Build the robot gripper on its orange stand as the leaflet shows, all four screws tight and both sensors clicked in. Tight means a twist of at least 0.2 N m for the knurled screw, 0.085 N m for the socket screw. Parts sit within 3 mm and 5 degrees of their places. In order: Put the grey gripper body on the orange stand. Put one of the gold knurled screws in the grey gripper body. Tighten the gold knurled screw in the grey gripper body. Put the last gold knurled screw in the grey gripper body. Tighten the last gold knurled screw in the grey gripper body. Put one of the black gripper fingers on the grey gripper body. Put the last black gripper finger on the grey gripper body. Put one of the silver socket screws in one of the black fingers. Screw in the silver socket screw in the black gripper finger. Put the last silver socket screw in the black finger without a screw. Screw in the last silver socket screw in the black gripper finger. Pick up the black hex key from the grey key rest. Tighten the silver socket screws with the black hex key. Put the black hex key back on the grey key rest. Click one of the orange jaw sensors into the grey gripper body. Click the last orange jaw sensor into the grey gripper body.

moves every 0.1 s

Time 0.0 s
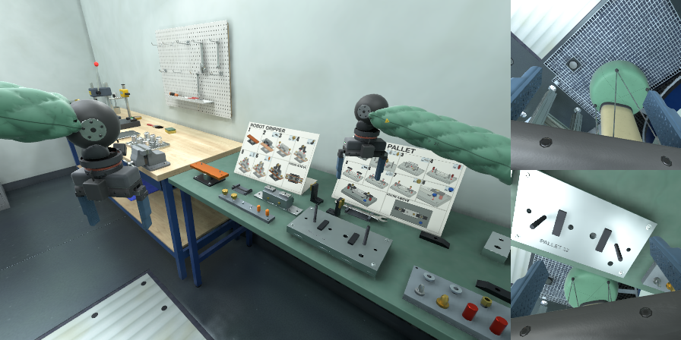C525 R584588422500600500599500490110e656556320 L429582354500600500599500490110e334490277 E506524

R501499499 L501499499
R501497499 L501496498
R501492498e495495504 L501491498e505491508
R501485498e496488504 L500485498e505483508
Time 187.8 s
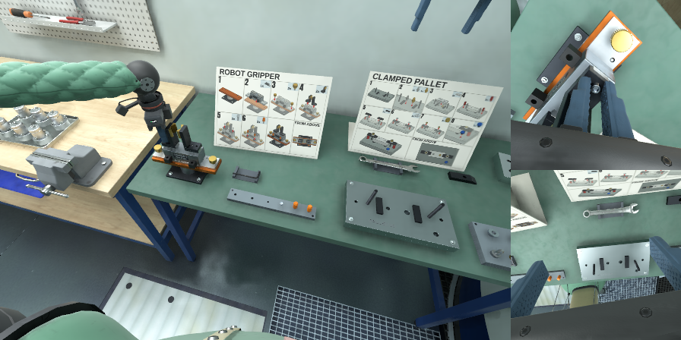C550 R617559413500600500599500485110e670535302 L426638399500600500479500598014e332550319 E508549

L501499499500500500500
hold
L501499499500504501500
L501499499500522500500e506500508
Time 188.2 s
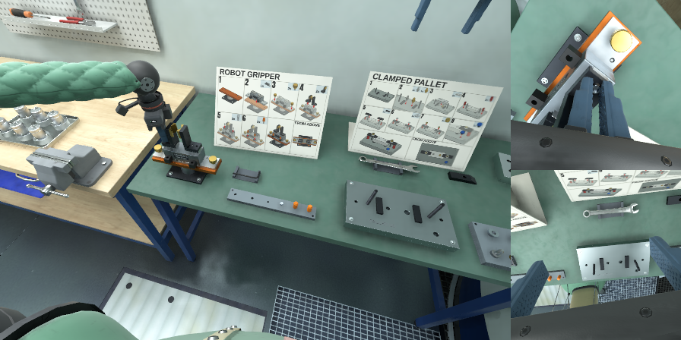C550 R617559414500600500599500485110e670535302 L426638399500600500481500598009e332550319 E508549

L501499499500542500500
L501499499500552500500e506499508
Re494504509 L501499499500553500500
L501499499500553500500e505499507
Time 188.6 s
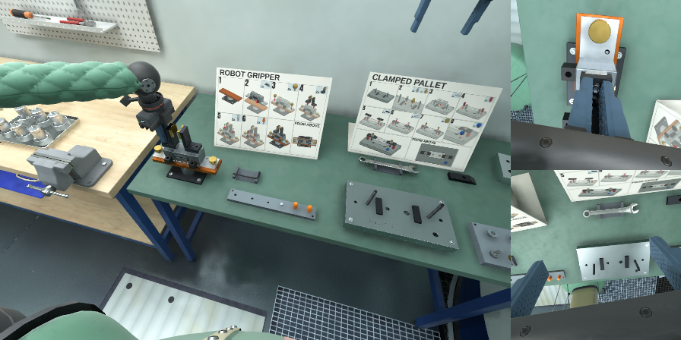C550 R617559414500600500599500485110e670535302 L426638399500600500548501588009e332550320 E508549

L501499499500554500500
L501499498500553500500e504499506
L501499498500553500500
L501499498500552500500
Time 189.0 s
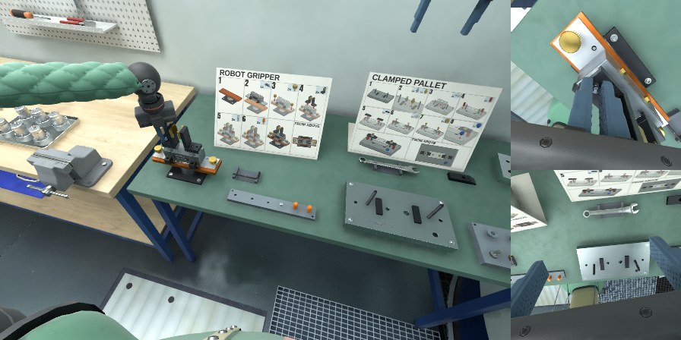C550 R617560414500600500599500485110e670536302 L426639399499600500597501525009e332550320 E508549

L501499498500552500500e506499507
L501499498499552500500
L501499498499554500500
L501499499500554500500e505499507
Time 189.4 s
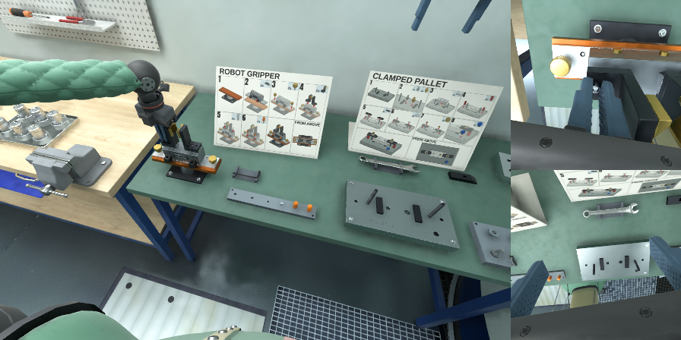C550 R617559414500600500599500485110e670535302 L426637399500600500586500449009e332548320 E508549

L500499499500553500500
L500499499500553500500
Re495502507 L500499499500554500500e505500507
L500499499500553500500
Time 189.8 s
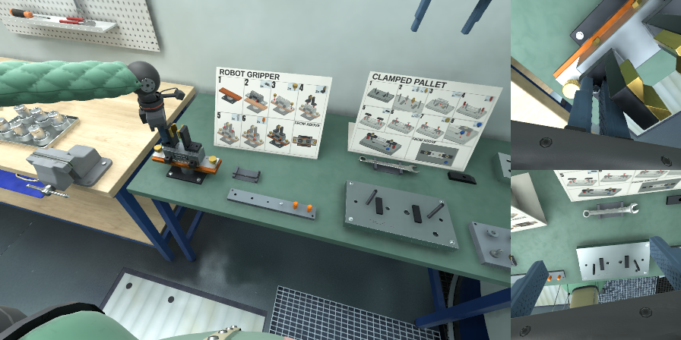C550 R617559414500600500599500485110e670535302 L426638399500600500522500403009e332548320 E508549

L500499499500552500500e505499507
L500499499500552500500
L500499499500554500500e505499507
L500499499501554500500
